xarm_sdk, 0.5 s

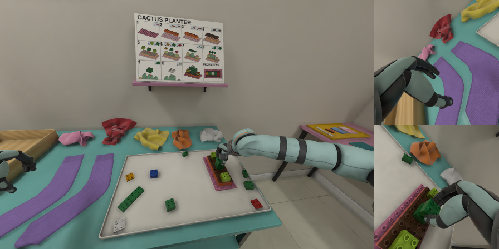R 562 -298 83, 0 0 -100, 100 -6 0, 26, tips 13 19 104, 18 58 105, 3 58 105. L 522 336 186, 0 0 -100, -100 -8 0, 53, tips 13 -6 104, 18 -72 106, 3 -72 105. Base. Head -15 18. Camera 208 -24 504, 83 -24 -51, -25 -97 6
right.set_servo_cartesian([561.7, -298.4, 83.2, -179.9, 0.0, 86.6])
right.set_gripper_position(273)
right.move_thumb(12.9, 19.4, 104.2)
right.move_index(18.1, 57.7, 105.1)
right.move_middle(3.3, 58.1, 105.2)
left.set_servo_cartesian([521.8, 335.8, 186.3, -180.0, 0.0, -85.3])
left.set_gripper_position(558)
left.move_thumb(12.6, -6.3, 104.4)
left.move_index(17.8, -71.7, 105.6)
left.move_middle(3.4, -71.9, 105.3)
base.move(0.0, 0.0, 0.0)
head.move(-14.7, 17.8)

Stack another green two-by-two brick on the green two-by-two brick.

right.set_servo_cartesian([561.7, -299.1, 76.6, -179.9, 0.0, 86.8])
right.set_gripper_position(120)
right.move_thumb(14.8, 42.6, 96.7)
right.move_index(17.3, 42.4, 100.2)
right.move_middle(3.6, 49.5, 102.0)
left.set_servo_cartesian([521.9, 335.9, 186.2, -179.9, 0.0, -85.3])
left.set_gripper_position(559)
left.move_thumb(12.8, -7.0, 104.8)
left.move_index(17.7, -72.2, 105.6)
left.move_middle(3.5, -72.1, 105.3)
base.move(0.1, 0.0, 0.0)
